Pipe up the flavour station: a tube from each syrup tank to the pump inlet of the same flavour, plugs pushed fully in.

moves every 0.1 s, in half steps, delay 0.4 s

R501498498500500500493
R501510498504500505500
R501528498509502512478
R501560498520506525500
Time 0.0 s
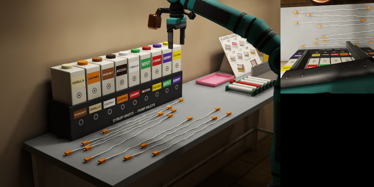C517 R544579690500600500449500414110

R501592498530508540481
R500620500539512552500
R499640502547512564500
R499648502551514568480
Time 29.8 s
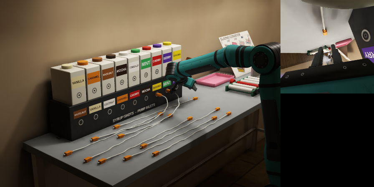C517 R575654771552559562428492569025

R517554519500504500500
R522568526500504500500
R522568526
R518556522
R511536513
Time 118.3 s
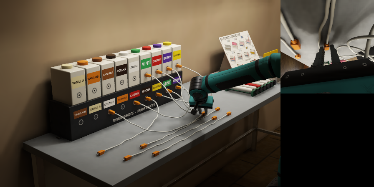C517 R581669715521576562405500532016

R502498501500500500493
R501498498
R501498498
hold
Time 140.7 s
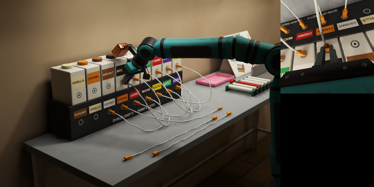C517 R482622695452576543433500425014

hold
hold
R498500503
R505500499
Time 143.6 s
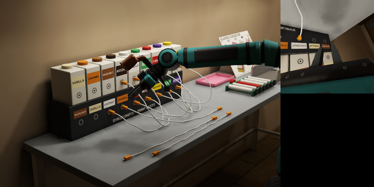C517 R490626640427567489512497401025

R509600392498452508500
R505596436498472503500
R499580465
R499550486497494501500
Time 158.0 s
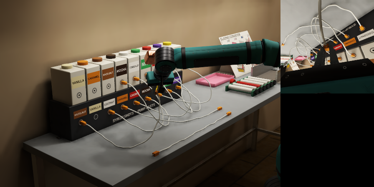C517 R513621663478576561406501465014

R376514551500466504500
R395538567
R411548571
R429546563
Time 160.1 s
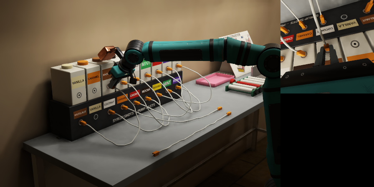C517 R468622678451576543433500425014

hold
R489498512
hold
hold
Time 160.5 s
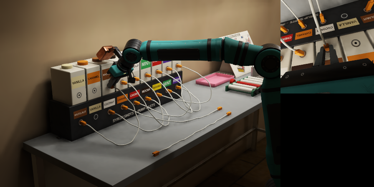C517 R467622679452577543433500425014

R498498503
R506498497
hold
R506498497
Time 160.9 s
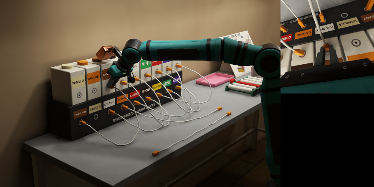C517 R466622679452577543433500426014

hold
hold
R504498500501500498511
R504494500
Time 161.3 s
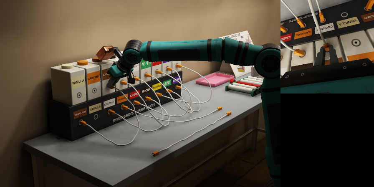C517 R466622679451575544433500425014

R511480493
R521458484500498500500
R538432462499492502500
R557418441498484503500
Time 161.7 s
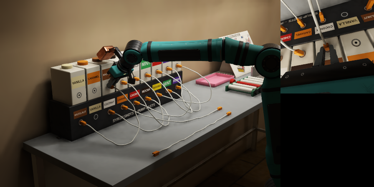C517 R467622679451575544433500425024

R577440410499460506500
R592478384498438511500
R599514368499418513500
R603534361500410516500
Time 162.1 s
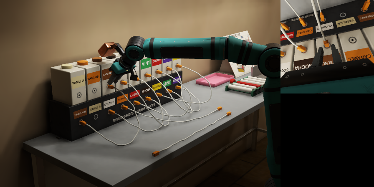C517 R470616676450575543435500424025

R602540362500408516500
R600542366500410516500
R603542365498408515500
R606544360497406517500
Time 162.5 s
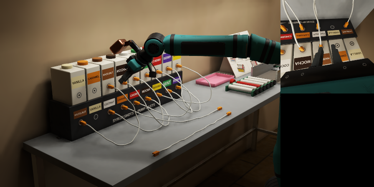C517 R483612659436573524462497407025

R611546354497402517500
R617550353497402517500
R609568362497410514500
R594596381498424512500
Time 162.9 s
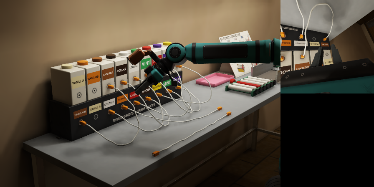C517 R501620636427567486516497401025

R564624412497446510500
R536640445497468505500
R517630471
R506604485498492499500
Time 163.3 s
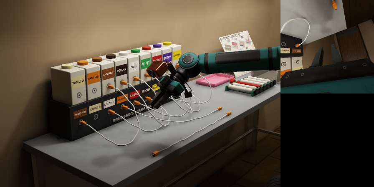C517 R516628617435561455556499417025

R504566493
R502536497
hold
hold
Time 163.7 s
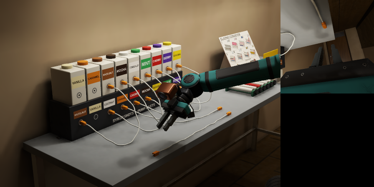C517 R522650608442559443570501429025

hold
hold
R494514494500498500500
R486530488500494500500
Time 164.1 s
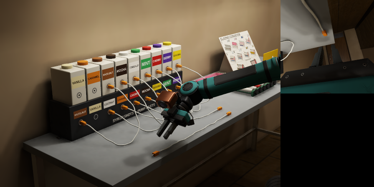C517 R522655607443559443571500430025

R476554482500492500500
R472568477500490500500
R474568476
R480558479
R488536484
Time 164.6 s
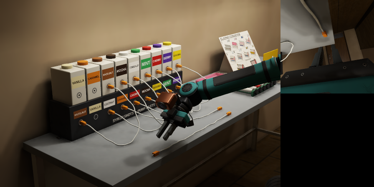C517 R521656607444559442572500430025

R495518493
hold
R501500498500500500475
hold
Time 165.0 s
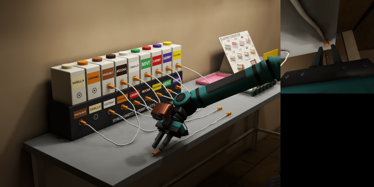C517 R517667603446559440575500433025

hold
R502498501
hold
hold
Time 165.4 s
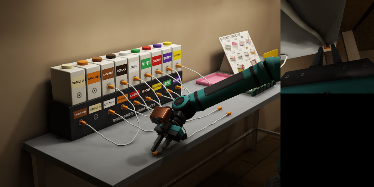C517 R516669602446559440575500434019

R505480503
R508460509500502500500
R503428523500510500500
R491410536501524503500
R463412553501548503500
R439428562501568503500
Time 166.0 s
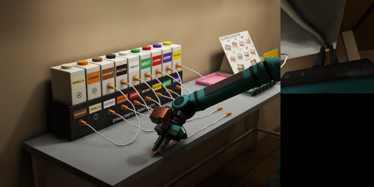C517 R516668602446559440575500434014

R423444566501582503500
R420454567501586503500
R431462560501576505500
R444468549501564505500
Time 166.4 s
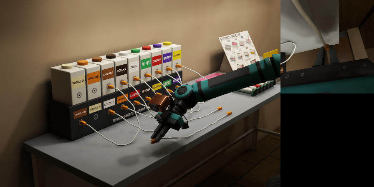C517 R514656608438559448564500423014

R457474540501552505500
R463478532500546504500
R464478530500542504500
R468480528501540503500
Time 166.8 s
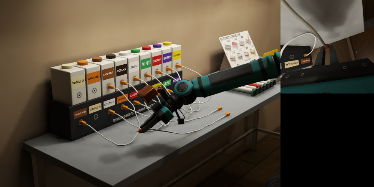C517 R502650618422559478527500404014

R468480528501538503500
R471480527501538503500
R470480529501538503500
R469480530501540503500
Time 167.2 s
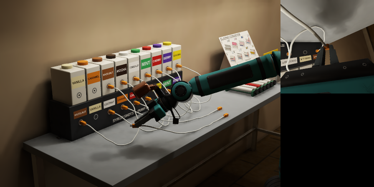C517 R496647623419558498502500400014

R465478537501546503500
R456474544501554503500
R446476554501560503500
R430482570502564504500
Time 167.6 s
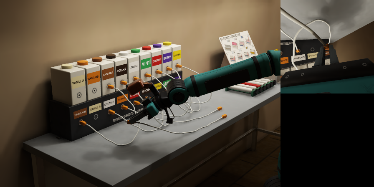C517 R491645628420558515483501402014

R415494585502562504500
R406516591502550504500
R405534593501534503500
R411548587
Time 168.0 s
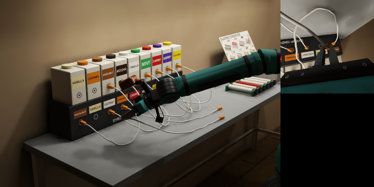C517 R483642634426557536456500410014

R419550581
R434546566
R452534548
R472520528
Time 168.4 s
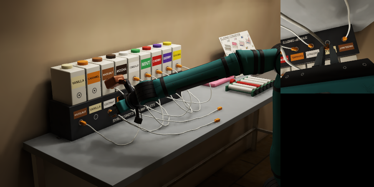C517 R467645649437556554435500424014

hold
hold
hold
R501498503
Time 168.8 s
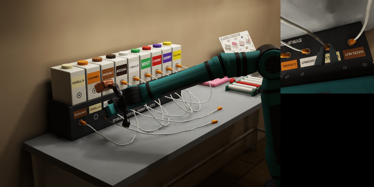C517 R458652657438556555434500425014

R494498510
R488500516
R483500522
R480500523
R480498523
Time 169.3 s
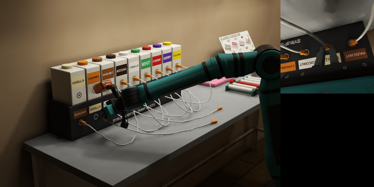C517 R457653658438556555434500425014

R480498523
R478498522
R482498520
R486498517
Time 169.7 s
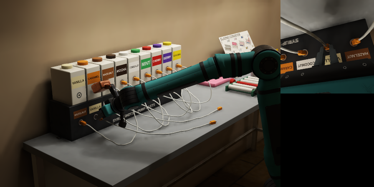C517 R454653661438556555434500425014

hold
R487500515
hold
hold
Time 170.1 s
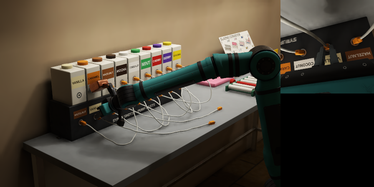C517 R453652662439557554434500425014

hold
R499500506
R505500499
R509502496
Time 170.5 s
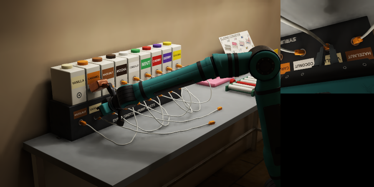C517 R452652663438557554434500425014

hold
hold
R508502498499502497500
hold
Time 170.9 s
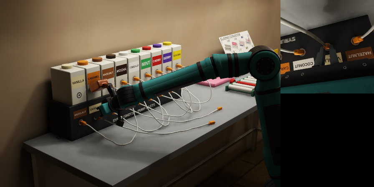C517 R452652663437555555434500425014

hold
R504502500499502497511
R504498500
R514486492
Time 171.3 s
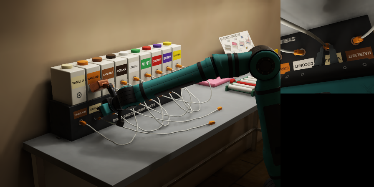C517 R452652663437555555434499425014

R524462482498500499500
R540430466
R555400453
R565376443
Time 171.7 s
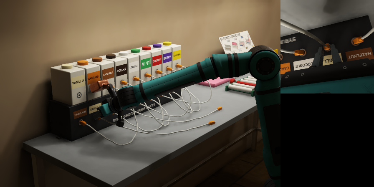C517 R452653663438555556434500425025

R574362439
R584358438498504499500
R598366446498510499500
R624406472496528500500
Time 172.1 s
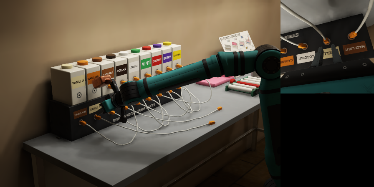C517 R458642657438555555434500425025

R652454504493548500500
R669502535487568502500
R677534553487580502500
R679550561486588501500
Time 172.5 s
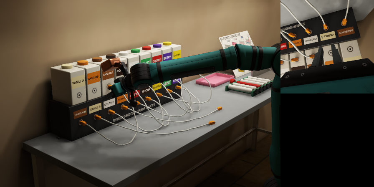C517 R469624649439556556432500426025

R683558563486592501500
R684560562486594501500
R685560560487596499500
R684562557485596498500
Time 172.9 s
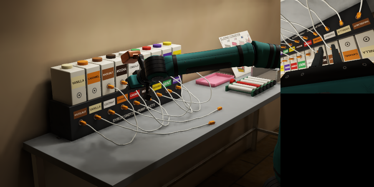C517 R493620652456559568414496449025

R683562554485596498500
R683560552485596498500
R682560549487596499500
R680560548487594499500
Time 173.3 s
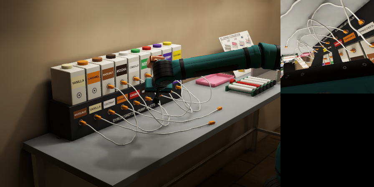C517 R520629662491565576400492495025

R677560546487590499500
R667558543487582499500
R649554537488572500500
R612552530491552499500
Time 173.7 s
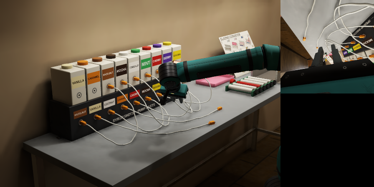C517 R551640671531571563413494549025

R576546520496532500500
R540534511498516499500
hold
R508508502
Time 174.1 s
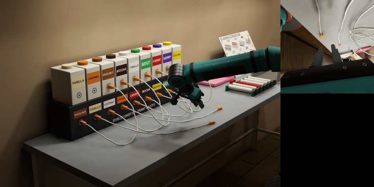C517 R573648678551575542438498579025

hold
hold
hold
R505514503
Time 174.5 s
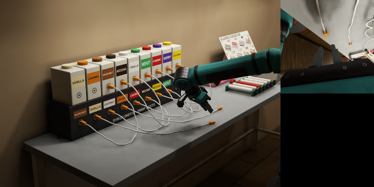C517 R582654680556576533450500586025

R510534506
R517558510
R521572512
R521570512
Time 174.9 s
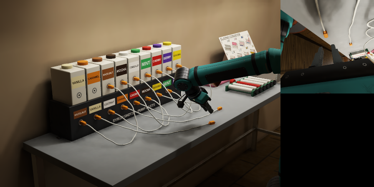C517 R583654680557576533450500587025

R519560511
R513538505500502500500
R508520502
hold
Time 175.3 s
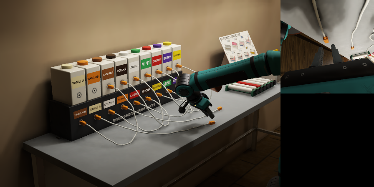C517 R585663682557576533450500587025

R503500499500500500475
hold
hold
hold
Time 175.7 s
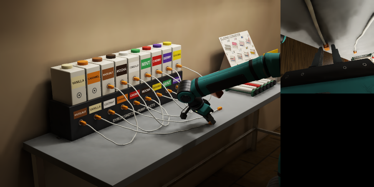C517 R587669683557575532451500587025

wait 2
R510488487
R521476471
R538456446
R545438426500496500500
R516426415500486500500
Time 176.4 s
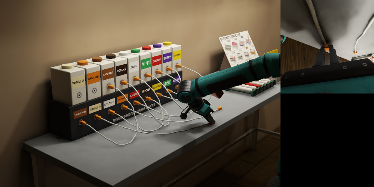C517 R587670683557575532451500587014

R473420415500472500500
R416426429498458499500
R373436444498448499500
R346442455498442499500
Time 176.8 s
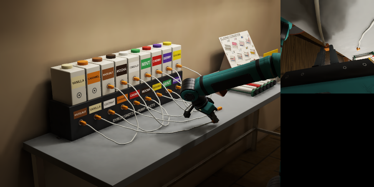C517 R591664677557575533450500587014

R333448462499438502500
R327448463499436502500
R326450462499432502500
R324450461499432502500
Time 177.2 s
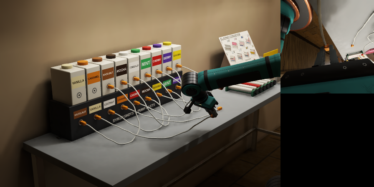C517 R583653665550575543435500576014

R322450460501430503500
R322450460501430503500
R320448459501428503500
R320448459501428503500
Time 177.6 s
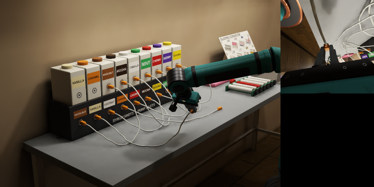C517 R554644659531575558412501547014

R320448459501428503500
R321448458501428503500
R322450456499428502500
R323450454499430502500
